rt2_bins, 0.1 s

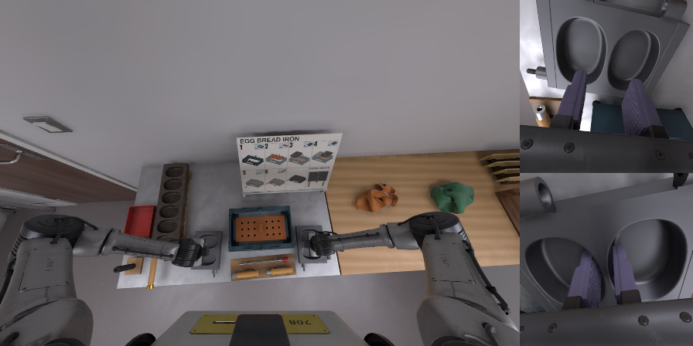R 200 -242 26, 0 0 -100, -100 -2 0, 17. L 175 251 97, 0 0 -100, 100 -1 0, 40. Base. Head 0 69. Camera 216 0 916, 36 0 -93, 0 -100 0

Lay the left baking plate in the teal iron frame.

0 128 128 139 128 128 128 254 128 128 128 128 128 128 147 128 128 128 128 128
